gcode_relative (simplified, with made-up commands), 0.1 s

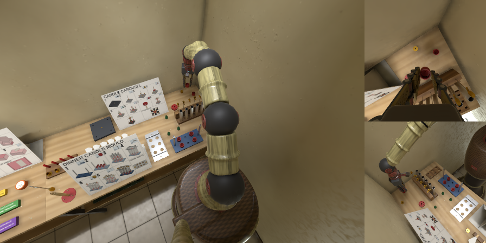R 776 -233 1000, 1 0 -100, -48 -88 0, 30. Base. Camera 44 159 1853, 45 -21 -87, -43 -90 0

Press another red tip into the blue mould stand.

G91 G1 X-22.7 Y12.6 Z11.0 A0.0 B-0.1 C2.1 S15.7
